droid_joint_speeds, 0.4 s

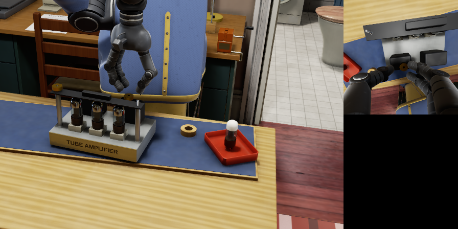R joints 145 24 -119 122 -60 40 -58, 575 -45 171, 0 0 -100, -45 -90 0, 32, tips 0 -28 176, 15 26 178, -15 26 178. Torso joints 452. Camera 1725 33 725, -87 3 -49, 1 100 5

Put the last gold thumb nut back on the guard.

[-0.01, 0.03, 0.01, 0.06, 0.01, -0.03, 0.04, 0.79, 0.000, 0.000, 0.000, 0.000, 0.000, 0.000, 0.000, 0.000, 0.000, 0.000]
